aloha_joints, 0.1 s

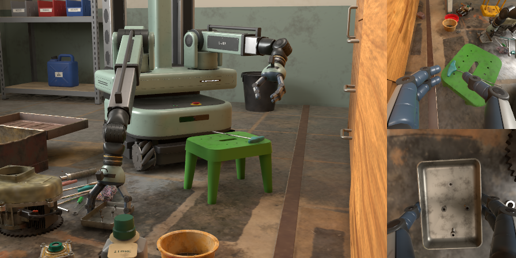R joints 27 66 248 -6 -51 111, 645 -492 23, 20 -19 -96, -71 -71 0, 104, tips 0 -63 145, 12 59 147, -12 59 147. L joints 12 88 46 45 -72 14, 608 121 341, 42 -60 -68, -82 -57 0, 40, tips 0 29 145, 12 -28 147, -12 -28 147. Torso joints 18. Camera 1989 -900 585, -87 45 -21, 46 89 0
[0.211, 1.529, 0.046, 0.790, -1.249, 0.248, 0.32, 0.000, 0.029, 0.145, 0.012, -0.028, 0.147, -0.012, -0.028, 0.147, 0.466, 1.157, 0.248, -0.108, -0.894, 1.944, 0.83, 0.000, -0.063, 0.145, 0.012, 0.059, 0.147, -0.012, 0.059, 0.147, 0.018]

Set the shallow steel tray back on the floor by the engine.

[0.211, 1.529, 0.046, 0.790, -1.249, 0.248, 0.32, 0.000, 0.029, 0.145, 0.012, -0.028, 0.147, -0.012, -0.028, 0.146, 0.466, 1.155, 0.249, -0.108, -0.892, 1.944, 0.71, 0.000, -0.043, 0.147, 0.012, 0.043, 0.148, -0.012, 0.041, 0.147, 0.018]
